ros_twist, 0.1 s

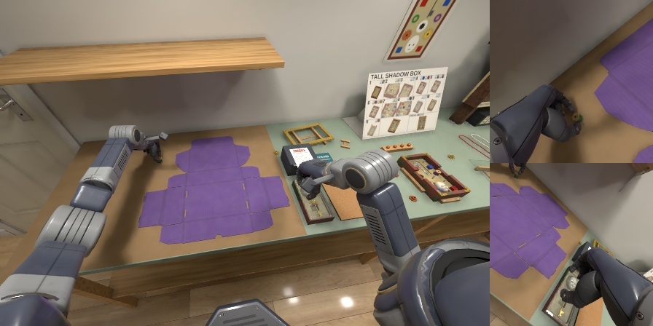R 410 -247 144, 0 0 -100, 99 14 0, 24, tips 15 19 124, 15 74 125, 7 43 74, -10 40 66, -21 39 59. L 741 259 35, 0 0 -100, -100 0 0, 14, tips 15 -26 124, 15 -67 125, 7 -43 74, -10 -40 66, -22 -39 60. Base. Camera 112 -13 620, 67 -11 -74, -17 -99 0

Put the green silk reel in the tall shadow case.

right_twist: {linear: {x: 0.000, y: 0.000, z: 0.000}, angular: {x: 0.00, y: 0.00, z: 0.00}}
right_gripper: {position: 0.024}
right_thumb: {thumb_x: 0.000, thumb_y: 0.000, thumb_z: 0.000}
right_index: {index_x: 0.000, index_y: 0.000, index_z: 0.000}
right_middle: {middle_x: 0.000, middle_y: 0.000, middle_z: 0.000}
right_ring: {ring_x: 0.000, ring_y: 0.000, ring_z: 0.000}
right_little: {little_x: 0.000, little_y: 0.000, little_z: 0.000}
left_twist: {linear: {x: -0.002, y: 0.004, z: -0.033}, angular: {x: 0.00, y: 0.00, z: 0.00}}
left_gripper: {position: 0.014}
left_thumb: {thumb_x: 0.000, thumb_y: 0.000, thumb_z: 0.000}
left_index: {index_x: 0.000, index_y: 0.000, index_z: 0.000}
left_middle: {middle_x: 0.000, middle_y: 0.000, middle_z: 0.000}
left_ring: {ring_x: 0.000, ring_y: 0.000, ring_z: 0.000}
left_little: {little_x: 0.000, little_y: 0.000, little_z: 0.000}
cmd_vel: {linear: {x: 0.000, y: 0.000}, angular: {z: 0.00}}
